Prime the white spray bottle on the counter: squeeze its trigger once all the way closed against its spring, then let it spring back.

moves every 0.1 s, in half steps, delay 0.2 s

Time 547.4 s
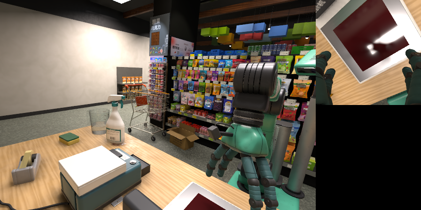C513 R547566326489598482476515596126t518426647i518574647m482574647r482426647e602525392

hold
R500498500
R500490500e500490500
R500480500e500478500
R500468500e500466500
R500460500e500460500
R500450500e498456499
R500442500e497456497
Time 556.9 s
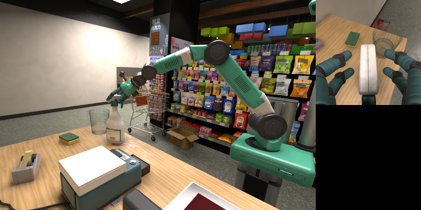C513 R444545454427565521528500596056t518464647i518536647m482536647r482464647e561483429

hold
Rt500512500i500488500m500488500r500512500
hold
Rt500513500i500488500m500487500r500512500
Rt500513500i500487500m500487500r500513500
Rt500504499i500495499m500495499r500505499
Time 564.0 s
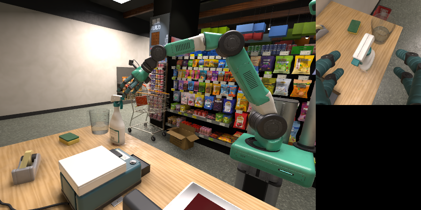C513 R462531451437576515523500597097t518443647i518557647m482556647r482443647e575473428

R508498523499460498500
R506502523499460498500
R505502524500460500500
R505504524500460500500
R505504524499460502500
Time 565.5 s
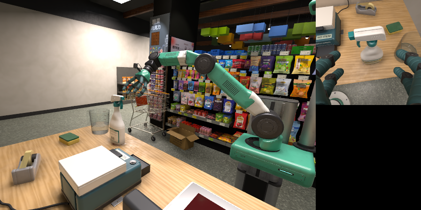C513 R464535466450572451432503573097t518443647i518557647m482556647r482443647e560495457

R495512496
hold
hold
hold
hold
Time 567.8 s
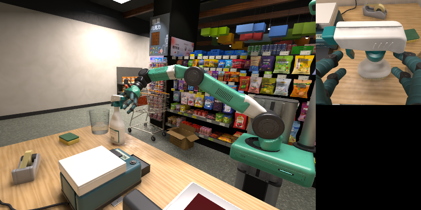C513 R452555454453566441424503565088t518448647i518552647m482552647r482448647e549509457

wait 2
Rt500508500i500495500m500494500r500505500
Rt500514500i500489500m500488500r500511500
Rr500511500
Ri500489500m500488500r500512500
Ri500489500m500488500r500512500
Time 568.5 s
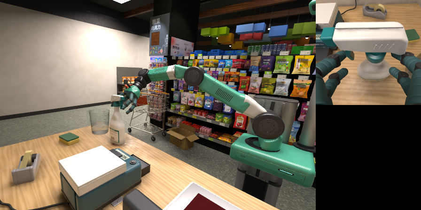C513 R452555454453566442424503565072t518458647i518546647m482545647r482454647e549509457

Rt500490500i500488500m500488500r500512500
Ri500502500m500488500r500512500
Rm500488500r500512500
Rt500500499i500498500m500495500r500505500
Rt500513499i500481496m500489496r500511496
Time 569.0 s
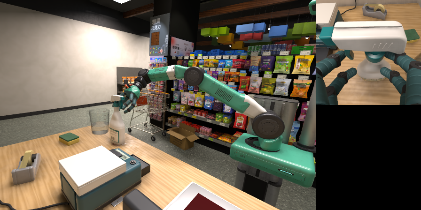C513 R452555454453566441424503565068t518452647i518537647m482528647r482471647e549509457

Rt500523497i500466491m500478491r500522491
Rt500529495i500460486m500470486r500531486
Ri500466487m500477489r500523489
Rt500527493i500466487m500483493r500517493
Ri500466486m500482493r500517493
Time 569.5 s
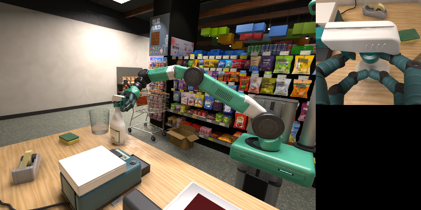C513 R452556454453566442424503565041t518466646i518523645m482506639r482494639e549509457

Rt500517496i500474491m500490497r500510497
Rt500507499i500482495m500499501r500502501
Rr500502500
hold
Rt501510498i500482494m500497499
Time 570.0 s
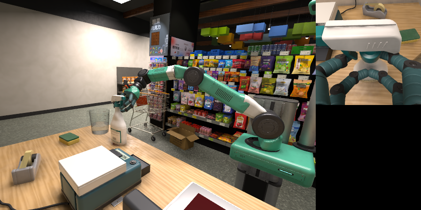C513 R452556454453566442424503565040t518467646i518523647m482506642r482493642e549509457

hold
hold
hold
hold
hold
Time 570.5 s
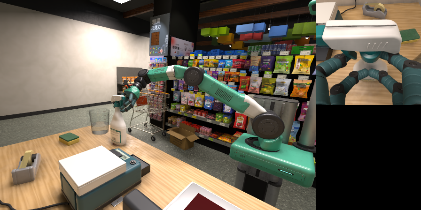C513 R452556454453566442424503565041t518466646i518523647m482506642r482493642e549509457

Rt500513501i500493501
hold
Rt500512501i500491500
Rt500509500i499485498
hold
Rt500510500i499486498
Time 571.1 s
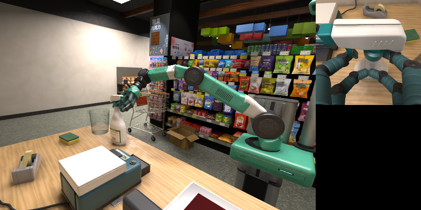C513 R452555454453566442424503565045t518469649i518530650m482506642r482493642e549509457

hold
hold
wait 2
Rt500513496i500486496m500503504r500497504
hold
Rr500498503
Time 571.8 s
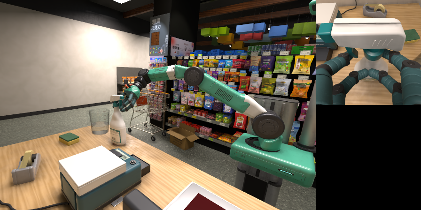C513 R452555454453566441424503565044t518469650i518529651m482506643r482493643e549509457

Rt500508497i500488496m500498501r500502501
Rm500496500r500504500
Rt500507498i500489497m500495500r500504500
Rt500510497i500485495m500496498r500504498
Rt500520493i500471489m500484491r500516491
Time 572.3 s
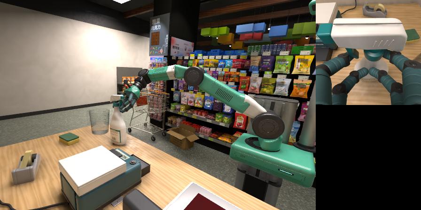C513 R452556454453566442424503565043t518470648i518529649m482507647r482492646e549509457

Rt500529489i500459482m500473483r500527483
Rt500531488i500457480m500470481r500530481
Rt501529488i500459480m500471481
hold
Rt501528489
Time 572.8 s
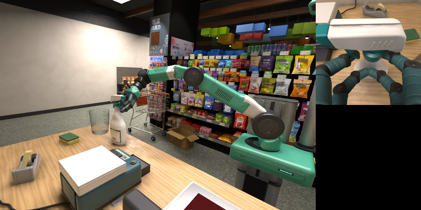C513 R452556454453566442424503565036t518474647i518526648m482504645r482495645e549509457

hold
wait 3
R504492501
hold
R504492501
hold
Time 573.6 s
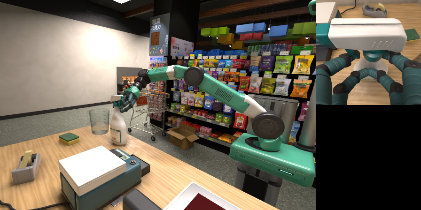C513 R452556454453566442424503565036t518474647i518526648m482505645r482495645e549509457

hold
Rt500520493i500469488m500479488r500521488
Rt500506498i500490498m500494497r500507497
Rt500499500i500501500m500501500r500499500
Rt500497500i500503500m500503500r500497500
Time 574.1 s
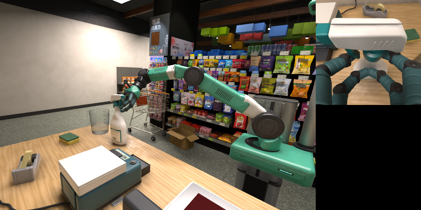C513 R452555454453566442424503565036t518474647i518527648m482505645r482495645e549509457

Rt500497500i500502499m500506500r500494500
Rt501488499i500508497m500528501r500472501
Rt501474497i500519496m500539501r500461501
Rt501459495i500534495m500547501r500453501
Rt500477499i500536494m500535500r500465500
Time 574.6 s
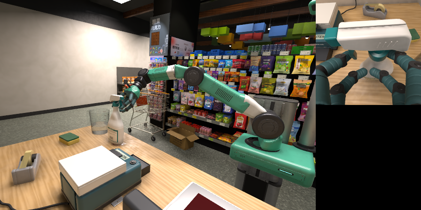C513 R452555454453566442424504565058t518464648i518538649m482513646r482486646e549509457

Rt500494500i500516499m500521499r500479499
Rt500507502i500497501
hold
Ri500492502
Rm500501500
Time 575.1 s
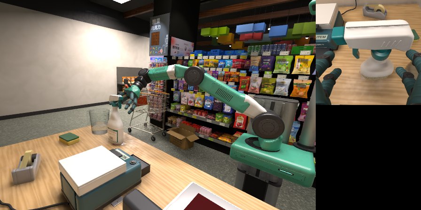C513 R452555454453566442424503565120t519435646i518571645m482561647r482438647e549509457

hold
hold
R504498501
R509494507
R515488515
R522482525
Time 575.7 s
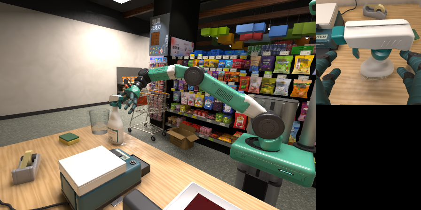C513 R452555454453566441424503565110t519437647i518563647m482563647r482437647e549508457

R527474531
R530462534
R531454536
R532444540
R530438540
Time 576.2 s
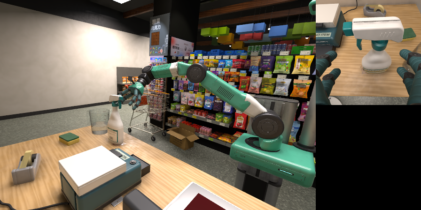C513 R458549460452566441424503565110t519437647i518563647m482563647r482437647e553505459

R527440535
R523448529
R520456524
R515466519
R509480511
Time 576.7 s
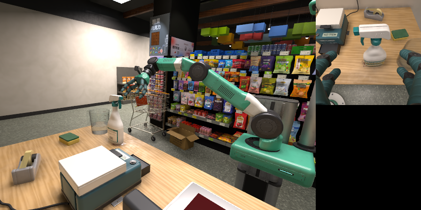C513 R465536469452566442424503565110t519437647i518563647m482563647r482437647e557503464

R503494505
hold
hold
hold
hold
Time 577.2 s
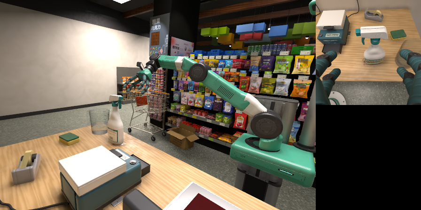C513 R467531471453566441424503565110t519437647i518563647m482563647r482437647e557504465

hold
R498502499
R498504499
hold
hold
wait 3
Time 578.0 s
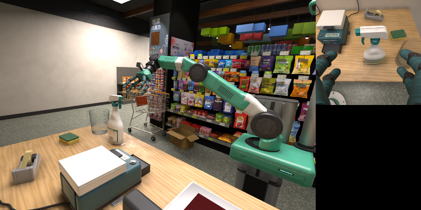C513 R466532471453566441424503565110t519437647i518563647m482563647r482437647e557505465

hold
hold
hold
hold
hold
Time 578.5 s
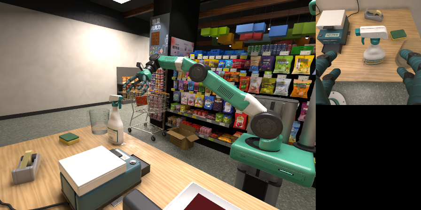C513 R466532471453566441424503565110t519437647i518563647m482563647r482437647e557504465

done
